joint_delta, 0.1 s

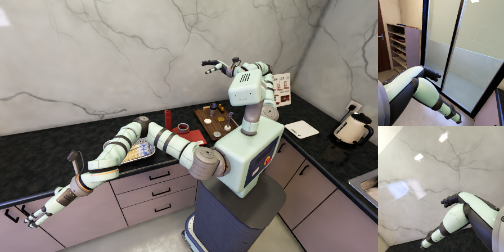R joints 110 74 -42 139 -152 103 -55, 384 -79 571, 57 79 -20, 82 -57 9, 81, tips 13 -10 103, 18 89 104, 3 90 105. L joints 98 33 87 120 -28 -81 29, 243 708 397, 67 47 -57, 58 -82 0, 81, tips 13 10 103, 18 -89 104, 3 -90 105. Torso joints 265. Base. Camera -205 583 918, 55 -53 -64, -67 -74 5

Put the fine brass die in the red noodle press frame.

R597490428458540604413500 B500500500
